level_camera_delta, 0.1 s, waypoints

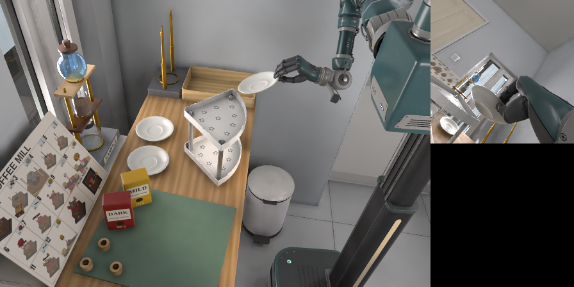R 255 704 1098, -91 41 9, -42 -90 -13, 0, tips 18 41 122, 21 53 125, 7 51 124, -12 48 121, -27 49 109. Base. Camera 993, 4 69 73, 100 -5 0

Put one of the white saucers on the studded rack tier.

R560560450497500501500t499528485i498475485m498489494r500499499l500501500 B500500500
